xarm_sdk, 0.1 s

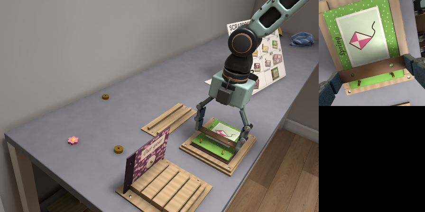R 409 -25 58, 0 0 -100, -100 0 0, 114. Camera 223 599 519, 45 -72 -53, -80 -59 11
arm.set_servo_cartesian([409.4, -25.3, 57.8, 179.9, 0.2, -90.1])
arm.set_gripper_position(703)

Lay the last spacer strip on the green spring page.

arm.set_servo_cartesian([409.1, -19.9, 56.8, 179.9, 0.2, -90.1])
arm.set_gripper_position(648)
